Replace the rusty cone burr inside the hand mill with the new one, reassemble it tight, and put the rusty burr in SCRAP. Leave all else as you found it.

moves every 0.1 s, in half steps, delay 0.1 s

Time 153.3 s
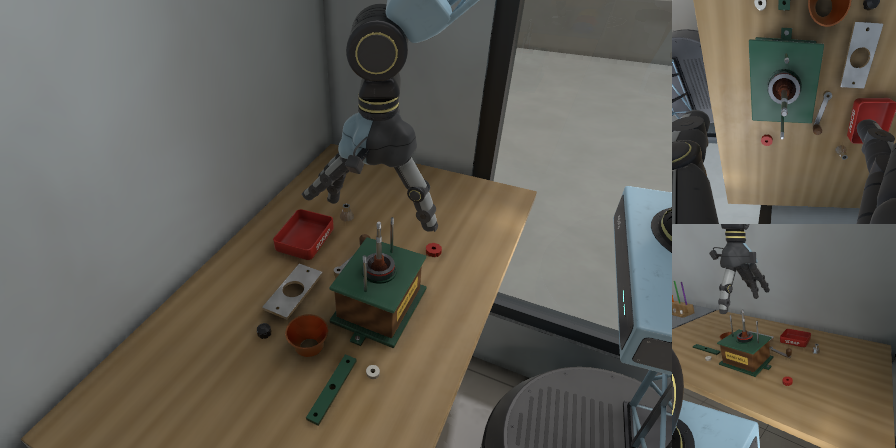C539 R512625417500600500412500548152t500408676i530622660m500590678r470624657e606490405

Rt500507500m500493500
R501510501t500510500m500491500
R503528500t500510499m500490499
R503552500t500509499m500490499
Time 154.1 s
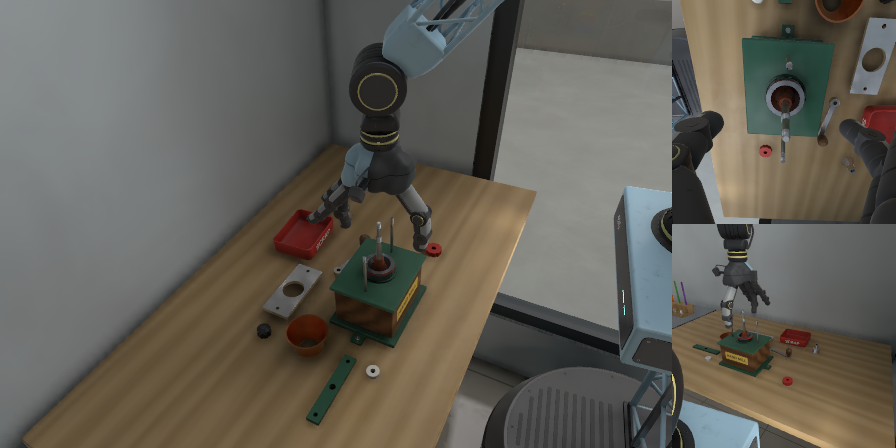C539 R512643417501600500412501548117t500426676i530619662m500567678r470624657e595494407

R500578500t500507499m500488500
R500568500t500508499m500488500
R500552500t500508500m500489500
R501530499t500508500m500490500
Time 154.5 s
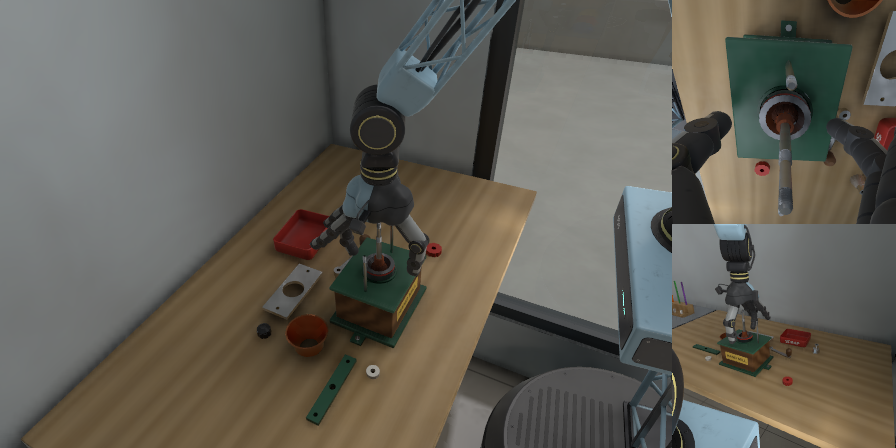C539 R512656417501600500412501548095t500435676i530619662m500553678r470624657e585498409

R500512500t500509500m500495500
Rt500510500m500496500
Rt500510500
Rt500509500m500498500
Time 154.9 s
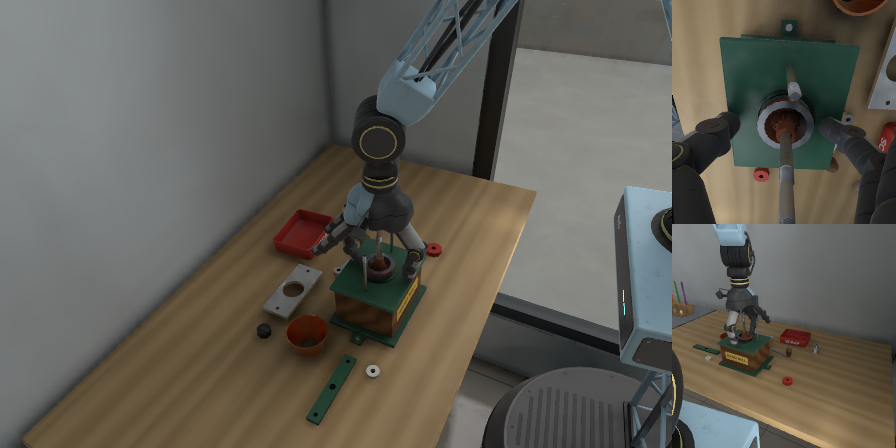C539 R512658417500600500412500548079t500445676i530619662m500547678r470624657e584499409

Rt500501500m500495500
Rt500505499i500503498m500486498r500496504
Rt500502500i500505495m500498500r500501500
Rt500505500m500499500
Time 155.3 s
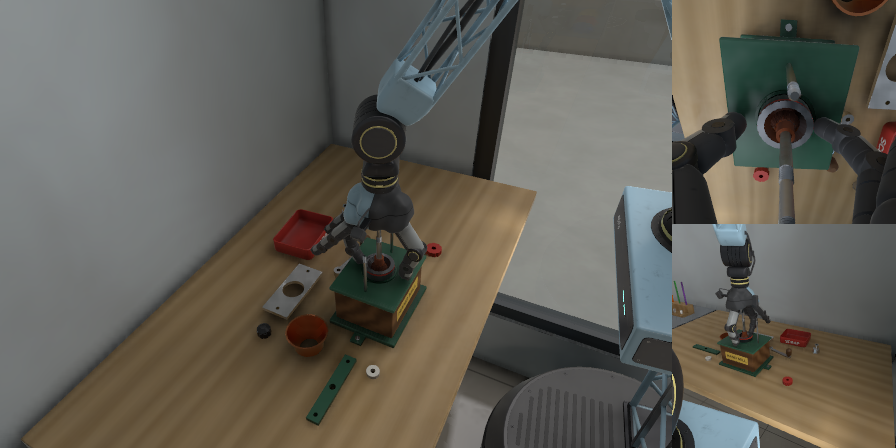C539 R512658417500600500412500548066t500450676i530621660m500539677r470623658e584499409

Rt500505501
Rt500505500
Rt500505500
Rt500505500
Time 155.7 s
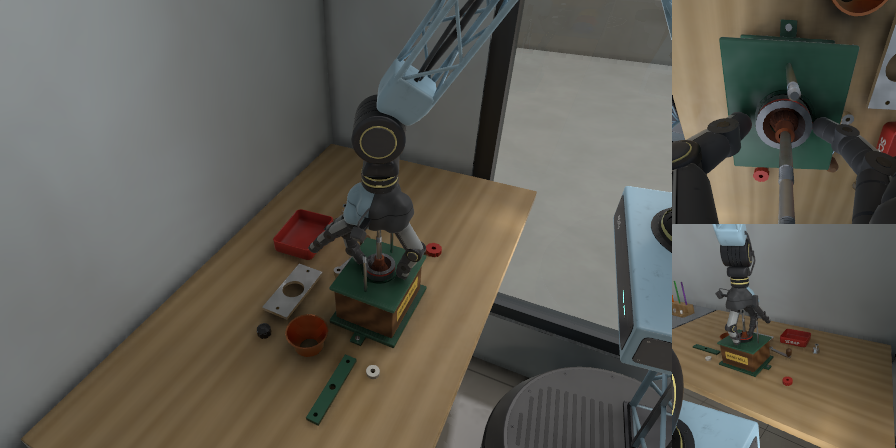C539 R512658417500600500412500548063t500455676i530624657m500541678r470624658e584499409

Rt500505500
Rt500505500
Rt500505500
Rt500505500
Rt500503499i500499502m500494499r500499500
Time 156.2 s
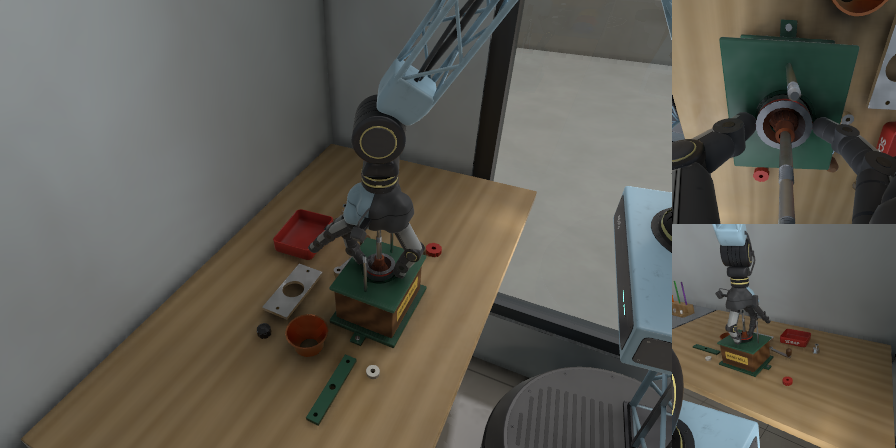C539 R512658417500600500412500548057t500461676i530624657m500541678r470624658e584499409

Rt500506498i500496504m500489498r500496503
Rt500509498i500493506m500484497r500493506
Ri500493506m500486497r500493505
R500496500t500510498i500492506m500485497r500494504
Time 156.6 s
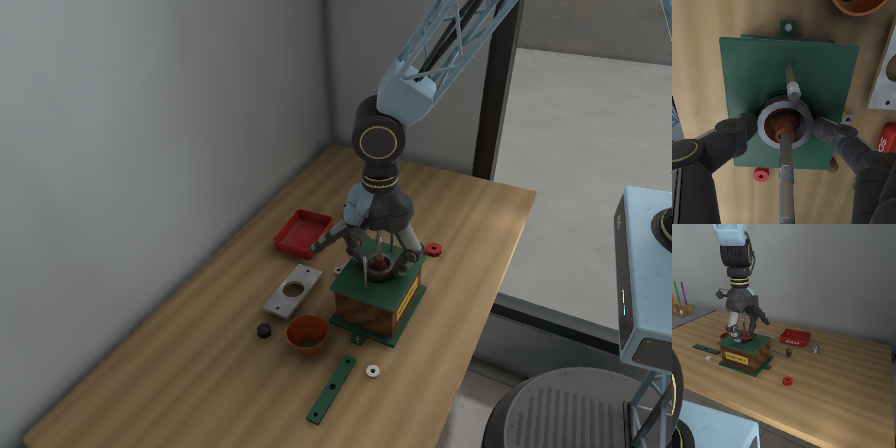C539 R512658417500600500412500548053t500462676i530620661m500538677r470616665e584499409

R500478500i500492506r500495504
R500456500i500492506r500492505
R503440500i500492505r500492505
R503434500i500492505r500495503
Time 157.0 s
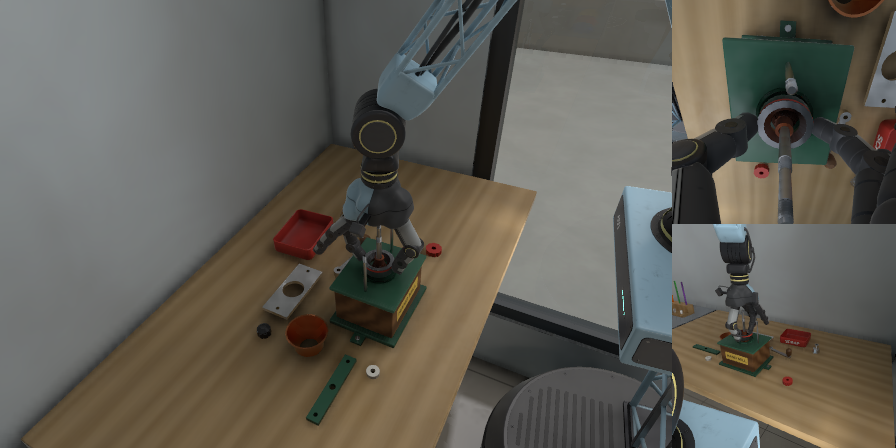C539 R512653417500600500412500548053t500462676i530611668m500538677r470607670e589496408

R500434500i500492505r500495502
R500434500i500492504r500496502
R500436500r500496502
R500436500r500495502
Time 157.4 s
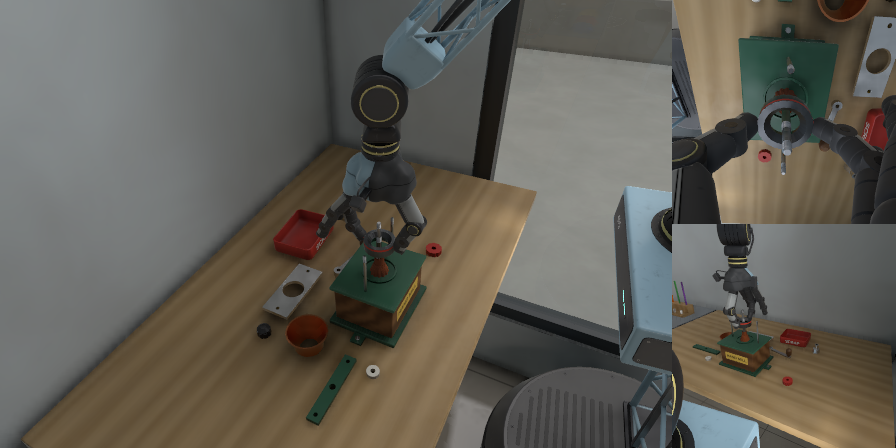C539 R513640417500600500412500548053t500462676i530600674m500538677r470601673e599492407

R500434500i500496502
R500434503
R503432514500502500500i500496502r500497501
R509440531500506500500
